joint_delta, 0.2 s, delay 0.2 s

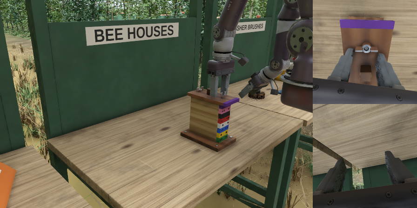R joints 0 41 38 100 -1 -39 0, 507 -189 113, 64 1 -77, -1 100 0, 76. L joints -6 13 40 101 0 25 5, 391 152 211, 0 0 -100, 2 100 0, 46. Torso joints 820. Base. Camera -268 900 514, 77 -54 -34, -57 -82 0

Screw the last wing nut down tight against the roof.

R500500500500500499500500 L501504498494500503500500 B500500500
